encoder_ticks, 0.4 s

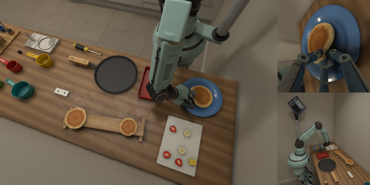R joints -8 41 116 48 60 18, 300 211 34, -49 59 -64, 41 -49 -77, 3, tips 0 -8 148, 8 6 148, -9 6 147. Torso joints 312. Base. Camera 656 128 723, -33 -22 -92, -48 88 -4
1955,2516,3368,2592,2736,2251,3,0,-8,148,8,6,148,-9,6,147,312,0,0,2048

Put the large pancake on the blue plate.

1956,2518,3366,2591,2734,2250,0,0,-8,146,7,4,146,-10,5,146,312,0,0,2048
